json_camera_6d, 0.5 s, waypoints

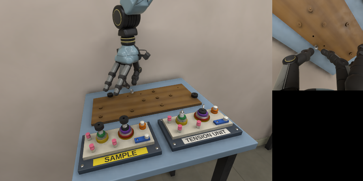R -25 -37 695, 4 88 47, -62 39 -68, 22, tips 0 -24 176, 30 124 157, 0 21 178, -30 124 157. Base. Camera 382, -8 -86 -50
{"arm": {"position": [-0.025, -0.037, 0.695], "rotation": [0.785, 0.261, -0.562, -0.619, 0.390, -0.682], "gripper": 0.022, "thumb": [0.000, -0.024, 0.176], "index": [0.030, 0.124, 0.157], "middle": [0.000, 0.021, 0.178], "ring": [-0.030, 0.124, 0.157]}, "base": [0.000, 0.000, 0.000]}

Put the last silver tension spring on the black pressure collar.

{"arm": {"position": [-0.022, -0.010, 0.712], "rotation": [0.785, 0.261, -0.562, -0.618, 0.390, -0.682], "gripper": 0.022, "thumb": [0.000, -0.023, 0.176], "index": [0.030, 0.125, 0.157], "middle": [0.000, 0.021, 0.178], "ring": [-0.030, 0.125, 0.157]}, "base": [0.000, 0.000, 0.000]}
